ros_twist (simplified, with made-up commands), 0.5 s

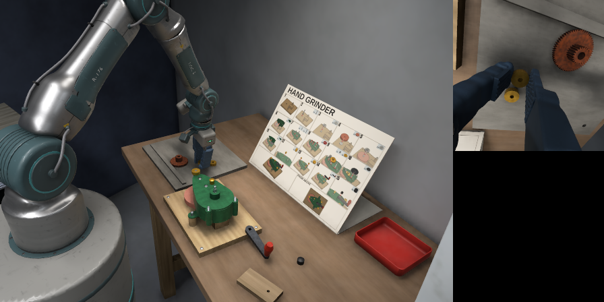R 577 63 39, 6 13 -99, 35 92 14, 23. Base. Camera -213 -674 759, 66 52 -54, 62 -78 1

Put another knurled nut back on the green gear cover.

twist: {linear: {x: -0.107, y: -0.113, z: 0.140}, angular: {x: -0.01, y: 0.00, z: 1.79}}
gripper: {position: 0.010}
cmd_vel: {linear: {x: 0.000, y: 0.000}, angular: {z: 0.000}}
